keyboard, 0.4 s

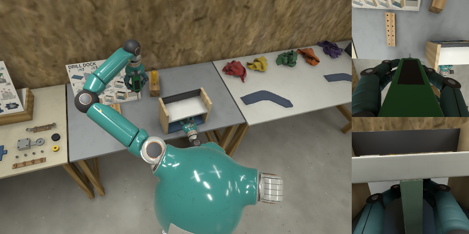R 128 1152 864, -31 -4 95, 95 0 31, 9, tips 0 -14 144, 12 11 146, -12 11 146. L -144 858 808, 1 100 0, 96 -1 28, 35, tips 0 25 145, 12 -27 146, -12 -26 146. Base. Camera 1235, 5 81 58, 100 -7 0

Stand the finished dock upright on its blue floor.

R> r4 x9 L> r3 s1 x15
